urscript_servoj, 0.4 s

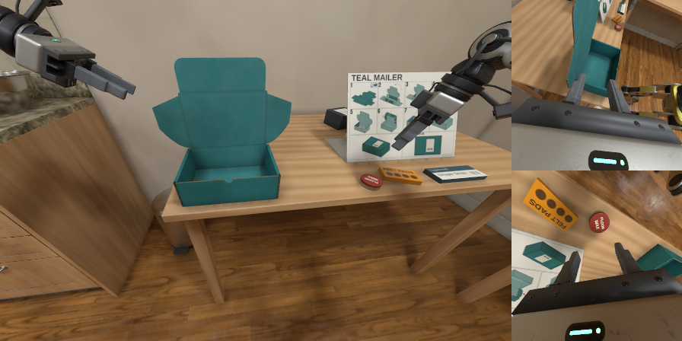R joints 130 66 -122 72 -61 89 -37, 480 -431 921, 16 29 -94, -68 73 10, 64. L joints 96 42 -58 56 125 -97 -54, 544 216 1046, 8 -81 -57, -99 -11 3, 41. Torso joints 231. Base. Head -7 36. Camera 127 -11 1120, 80 -10 -59, -12 -99 0
servoj([2.2649, 1.1470, -2.1241, 1.2602, -1.0628, 1.5546, -0.6540]) # right
rq_move(108) # right
servoj([1.6785, 0.7328, -1.0196, 0.9704, 2.1773, -1.6909, -0.9424]) # left
rq_move(161) # left
set_torso([0.231])
set_base([0.000, 0.000, 0.0000])
set_head([-0.1215, 0.6315])

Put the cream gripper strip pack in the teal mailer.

servoj([2.3368, 1.2858, -2.1375, 1.3181, -1.2690, 1.4250, -0.1639]) # right
rq_move(96) # right
servoj([1.6792, 0.7331, -1.0205, 0.9724, 2.1761, -1.6898, -0.9395]) # left
set_base([0.000, 0.000, -0.0001])
set_head([-0.1186, 0.6313])
